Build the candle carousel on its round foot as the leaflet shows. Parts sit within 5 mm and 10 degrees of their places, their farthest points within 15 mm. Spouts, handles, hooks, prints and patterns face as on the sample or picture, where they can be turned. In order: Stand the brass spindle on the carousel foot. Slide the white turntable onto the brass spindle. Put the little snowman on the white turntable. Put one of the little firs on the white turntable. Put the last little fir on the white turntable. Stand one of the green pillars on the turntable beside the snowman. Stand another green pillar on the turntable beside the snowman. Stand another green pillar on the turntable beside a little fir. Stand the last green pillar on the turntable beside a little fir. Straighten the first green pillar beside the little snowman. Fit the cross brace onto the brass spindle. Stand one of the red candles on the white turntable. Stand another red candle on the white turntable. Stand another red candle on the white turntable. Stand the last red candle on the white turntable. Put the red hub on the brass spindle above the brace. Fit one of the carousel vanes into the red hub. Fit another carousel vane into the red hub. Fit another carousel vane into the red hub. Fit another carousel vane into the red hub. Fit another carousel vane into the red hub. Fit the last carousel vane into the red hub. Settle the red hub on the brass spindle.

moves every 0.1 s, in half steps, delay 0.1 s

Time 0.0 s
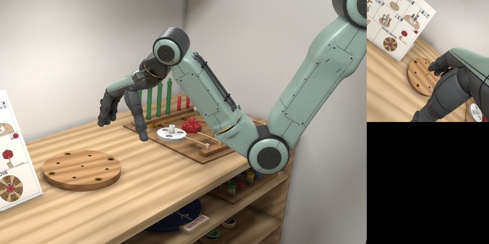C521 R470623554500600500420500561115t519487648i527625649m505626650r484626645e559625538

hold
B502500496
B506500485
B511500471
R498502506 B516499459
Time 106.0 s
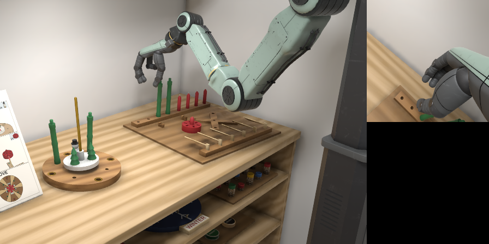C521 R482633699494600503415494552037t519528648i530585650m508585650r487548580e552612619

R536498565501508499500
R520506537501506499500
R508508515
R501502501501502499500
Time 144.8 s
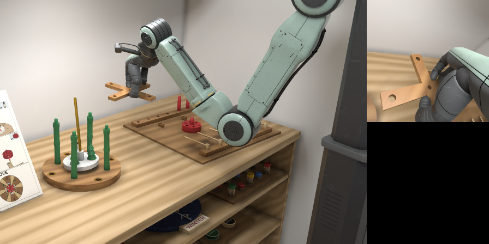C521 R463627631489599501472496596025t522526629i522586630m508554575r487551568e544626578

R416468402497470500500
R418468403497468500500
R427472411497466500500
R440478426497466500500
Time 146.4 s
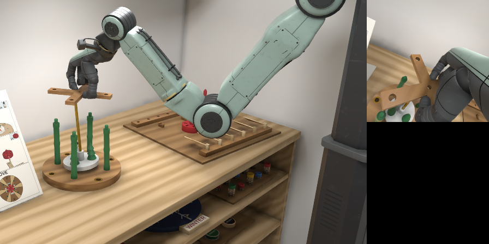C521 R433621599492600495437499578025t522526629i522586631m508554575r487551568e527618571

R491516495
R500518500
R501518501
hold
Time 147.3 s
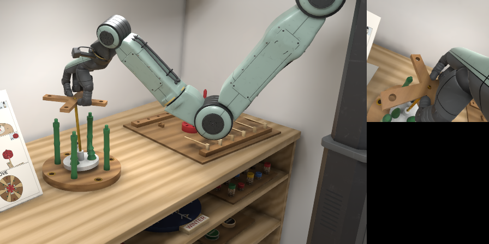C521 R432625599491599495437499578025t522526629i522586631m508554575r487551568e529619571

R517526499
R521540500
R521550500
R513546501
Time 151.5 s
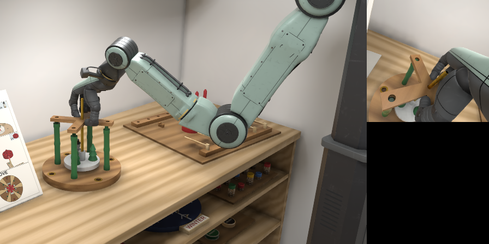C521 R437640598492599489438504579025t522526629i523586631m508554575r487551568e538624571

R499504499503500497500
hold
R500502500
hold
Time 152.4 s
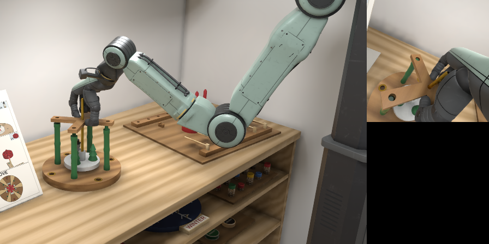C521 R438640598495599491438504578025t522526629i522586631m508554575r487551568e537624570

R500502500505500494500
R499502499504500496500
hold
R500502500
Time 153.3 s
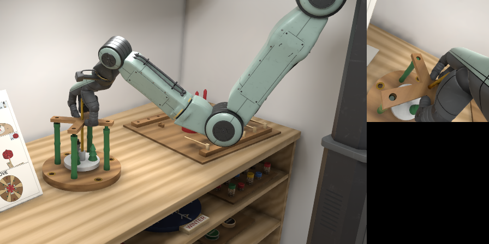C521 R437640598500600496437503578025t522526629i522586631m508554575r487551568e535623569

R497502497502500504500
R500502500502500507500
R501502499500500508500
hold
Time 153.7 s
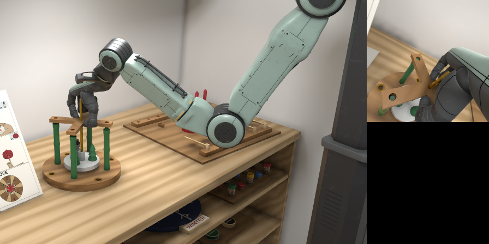C521 R437641597495600497437499578024t522527629i522586631m508554575r487551568e538624569

hold
hold
R500502503501500501500
R502504504
R503506506
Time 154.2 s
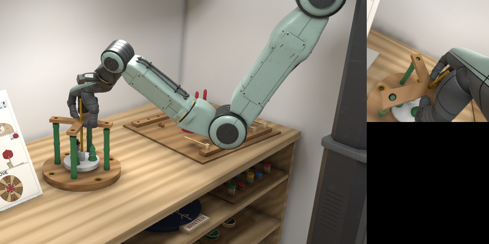C521 R437641598494600497437498578025t522526629i522586631m508554575r487551568e539624569

R503506506499500501500
R502506504
R500508503
hold
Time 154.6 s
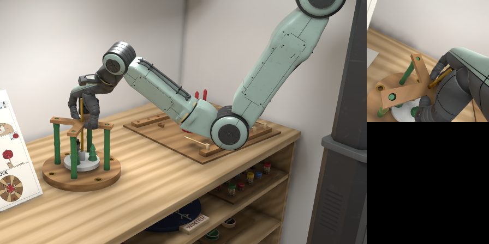C521 R437642598493600497437498578025t522526629i522586631m508554575r487551568e540625569

R501506501
R500506500
hold
hold
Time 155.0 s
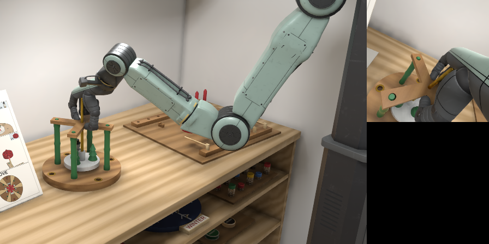C521 R437643598493600497437498578025t522526629i522586630m508554575r487551568e540625569

R500502500t500504499i500497499
Rt500501500i500499500
R499500501t500499500i500501500
hold
Rt500498500i500501500
R500500500t499498500i500502500
R500494500t497495504i499506504m500500501r500500501
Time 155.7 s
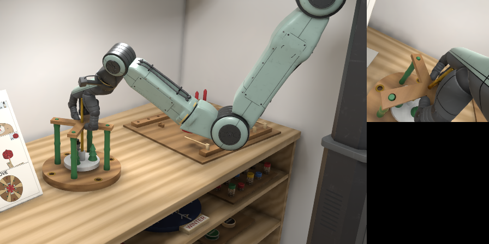C521 R437643599493600497437498578027t523524629i522588630m508554575r487551568e540625569

R500488500t499492509i498507508m500499506r500498505
R500482500t497495507i498505506m500499507r500499506
R501480499t497498503i499501502m500500507r500499506
R500486500t497501500m500500507r500499506
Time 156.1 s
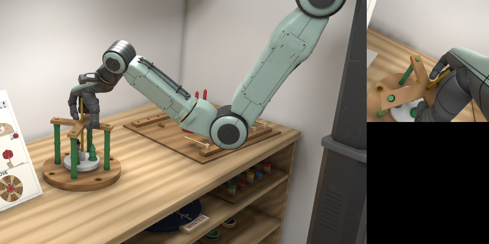C521 R437640599493600497437498578037t520517637i520595638m508553582r487550573e538624569

R500494500m500499506r500498505
Rt502500499m500499505r500499504
R500500500t502500500
R500500500500496500500t503501497i501498497
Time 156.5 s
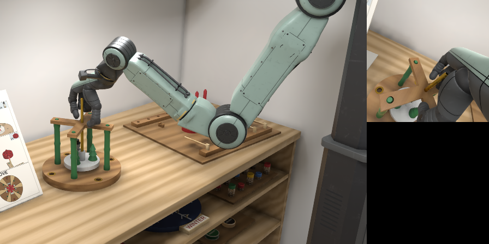C521 R437639598493600496437498578036t519518636i520594637m508552589r487548579e538624569

R499500501497482503500t502504494i501496495
R499500501496466504500t500503500i500497500m500500499r500500499
R500500503497448503500t500500499i500499499m499500500r500500501
R500500503499434501500t500500501r500500501
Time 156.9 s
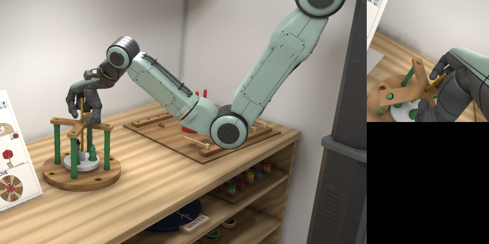C521 R437639598493600494423498564031t521521633i521591635m508552589r487548579e541625572

R497500503499430501500t500503499i501497498m500500499r500500499
R497498503499432501500t500506499i501494498m501500496r500500496
R499504501499452501500t500507498i501494498
R500512500m500500496r500500496
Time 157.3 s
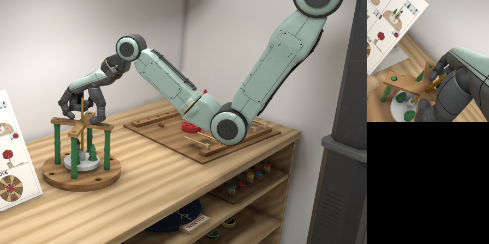C521 R437639599496599491402498519025t521525632i522586632m508553587r487549577e540624578

R501518499t501496498i500505499m500500504r500500503
R500526500t501494499
R500530500t501492499m500500504
R500530500500500497500i499502500
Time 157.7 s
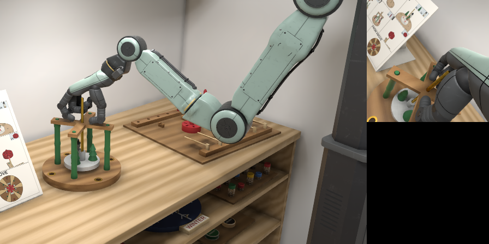C521 R437641599496599490401497515025t522526628i522588630m508552589r487548579e541624578

R500532500t500494501
R501536499t500494501i499503501
R503538500t501494501
R503536500t499493502i499504502
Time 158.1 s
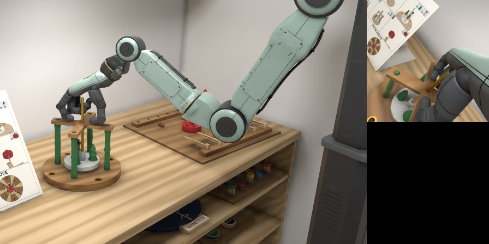C521 R436641599497599490401498515026t522524627i522588629m508552590r487548580e540624578

R503528500t498493502i499505502
R503514500t498493502
R503500500t498493502i499505502
R503486500i499504502
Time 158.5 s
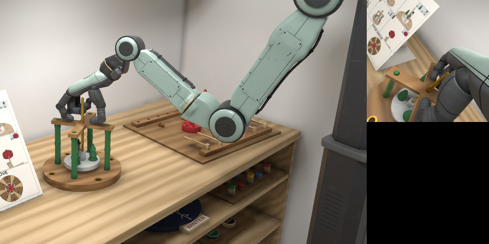C521 R436640599498599490401499515030t521522628i522590630m508552590r487548580e540624579

R503482500t500496501
Rt502503500i500498500
Rt502505500i500497499
hold
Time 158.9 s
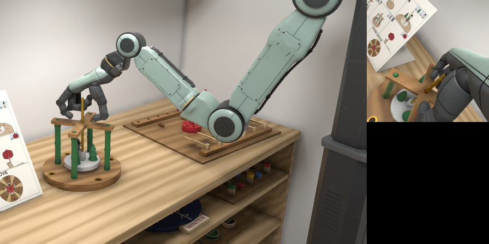C521 R437638599497599490401498515033t521519629i521592631m508552590r487548580e540624579

Rt500501501i500500501
R500492500
R500480500i500500501
R500472500
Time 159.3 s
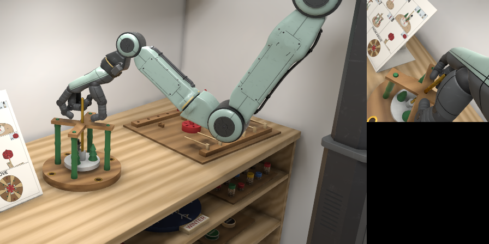C521 R437637599497599490401498515031t521522630i521591632m508552590r487548580e539623579

R500470500
R500470500
R499470501
R506474514501506501500
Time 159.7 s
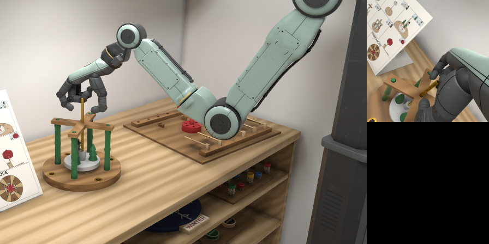C521 R437630599497599490401498515030t521522630i522591632m508552590r487548580e536621580

R514482529504514501500
R520492537503516500500
R522502539503514500500
R514504526503510500500
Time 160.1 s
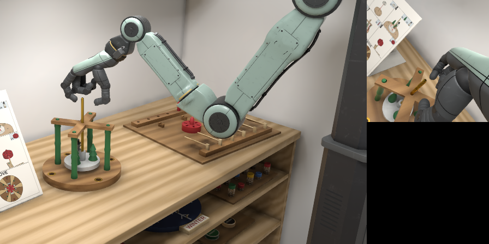C521 R440627605495600493403497525030t521522630i522591632m508552590r487548580e538622581

R505502510
R500502500500500500500
hold
R500500500
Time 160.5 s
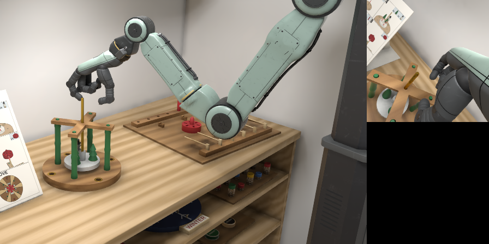C521 R441627607495600493404497527030t521522630i522591632m508552590r487548580e538623581

Rt500499502i499502503
Rt501492511i498511512
Rt503480517i498523516
Rt499471514i499525512
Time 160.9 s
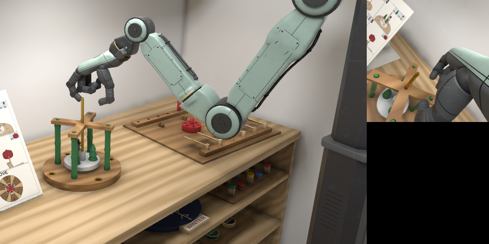C521 R441627608495600493404497527040t522516638i520599641m508552590r487548580e538622581

Rt500475505i501517504
Rt497486500
Ri500505499
hold
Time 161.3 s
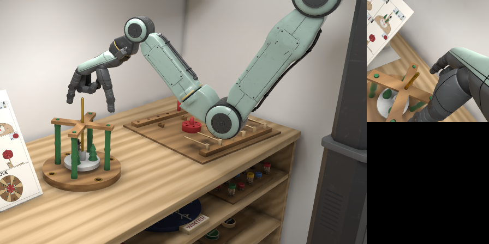C521 R441627608495600493404497527080t521488648i520622649m508552590r487548580e538622581

Rt499500500
R502500504t499506501i500493502
R509502517502504504500t500509501i500490502
R520504532503506508500t500511501i500490501
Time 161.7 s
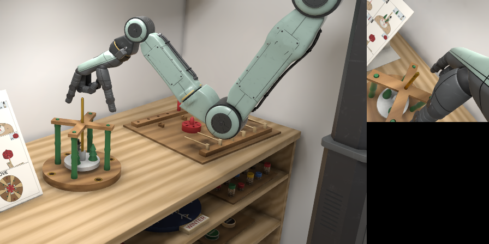C521 R441627608494600494404496528076t520491648i519621650m508552590r487548580e539623581

R535510559505510510500t500510500i500491500
R548512584508512510500t500510500i500491500
R554514601508512510500t500510500i500490500
R557514606509514508500t500511500i500490500
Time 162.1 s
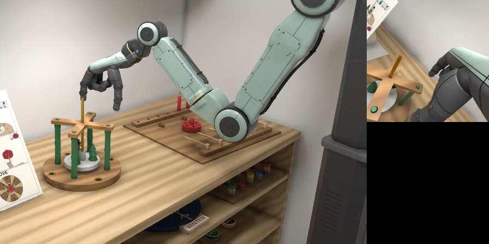C521 R449629624487599499407488535056t520504649i520608650m508552590r487548580e549626584

R559516608507514507500t500511500i500490500
R559514608507514507500t500510500i500490500
R559514611507514504500t500509500i500489500
R557512609507514504500t500509500i500489500
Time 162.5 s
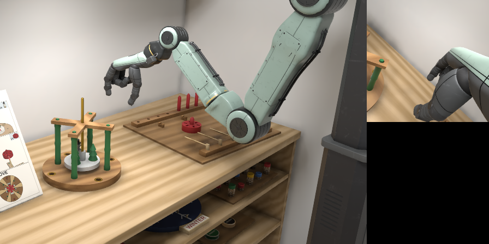C521 R462633648481598505412481543036t520517649i520594650m508552590r487548580e556628588

R557512609506514503500t500509500i501489500
R557512609506514503500t500510500i500494500
R556514608504514501500t500503500i500495500
R559514608503516500500t500504500
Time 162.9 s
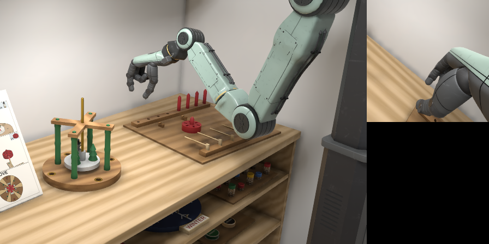C521 R475636673480597511417477552020t520529649i520583650m508552590r487548580e559626595

R557514609503516500500t500502499i500496499
R557516609503516500500t500507498i501493498m500500497r500500498
R556518608501516499500t500501500i500500499m499500500r500500501
R556522608501518496500i500502501m500500501r500500501
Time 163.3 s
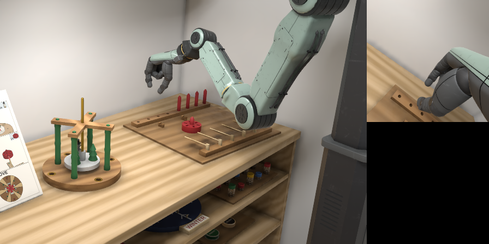C521 R488639698481597514424477561012t520533648i521577649m508552588r487549579e561622606

R554526607500520492500r500500501
R553532602497522489500
R551536595494524486500
R545540584494524483500
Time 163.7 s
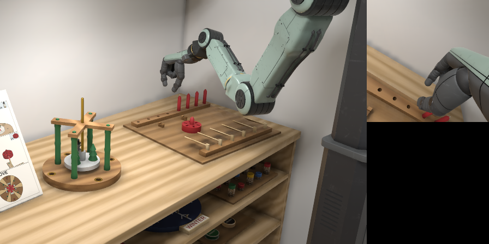C521 R501646721490599513433484573016t520531649i521581650m508552590r487548580e561614619

R531534558495520485500
R517528532497514489500
R505514513498508493500
hold
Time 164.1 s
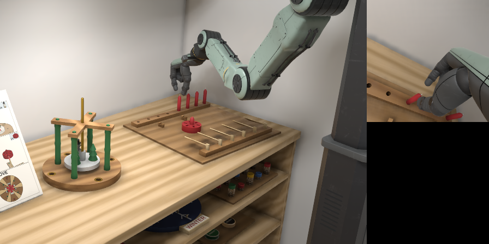C521 R508653733500600508442493581016t520531649i521581650m508552590r487548580e559609626

hold
hold
R500510497t500503500i500497500
R500522497t500506500i500494500
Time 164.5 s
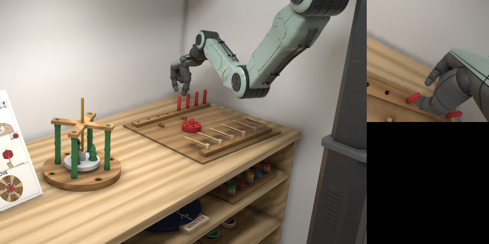C521 R508653733501600509442493582016t520531649i521581650m508552590r487548580e559609626

R500530497t500506500i500494500
R500530497t500505500i501494500
R501526499t500504500i501494500
R500520500t500504500i501494500
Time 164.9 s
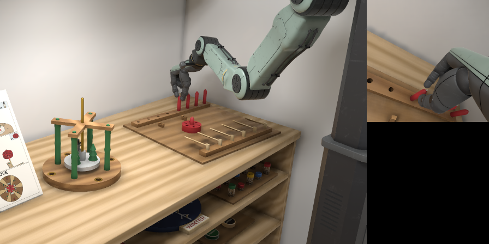C521 R508660732501600509442494582005t520538649i521573651m508552590r487548580e559610625

R500510500t500505500i501494500
Rt500501499i500497499
Rt500505498i500494498m500500499r500500499
Rt500509497i501491496m500499496r500500496
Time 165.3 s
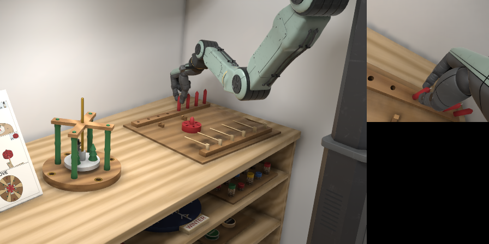C521 R508661732501600509442494582002t520540649i522569651m508552590r487548580e559610625

Rt501511497i502490497
Rm500500496r500500496
Rm500500496r500500497
Rm500500496r500500497
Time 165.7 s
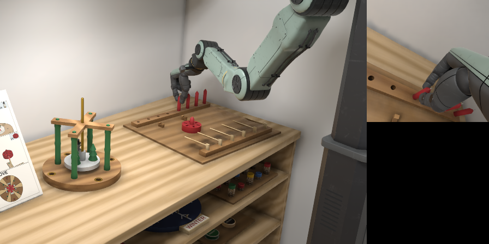C521 R508662732501600509442494582000t519541648i522569650m508552585r487549575e559610625

R500490500m500500496r500501497
R500478500
R500466500t502510497m500500496r500501497
R500462500
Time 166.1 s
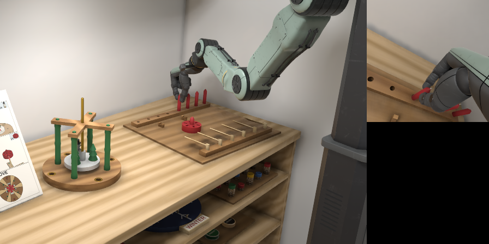C521 R508658732501600509442493582000t519541648i522569650m508552580r487550572e559610625

R500474500m500501497r500501497
hold
hold
Rm500501499r500501499
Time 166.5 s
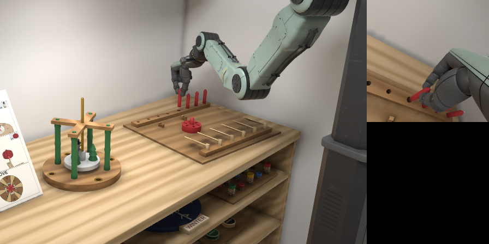C521 R508654732501600509442494582001t519541648i522569650m508553577r487551568e559610625

hold
R497492497500494500500
R493486493497484500500
R489486485497470500500
R480492474497460500500
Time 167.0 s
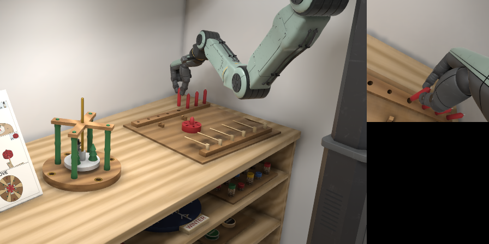C521 R507652731501600508435494576001t520541648i522569650m508554576r486551568e559609627

R462494449497454500500
R443494426496452502500
R431498410496454502500
R426500403496458502500
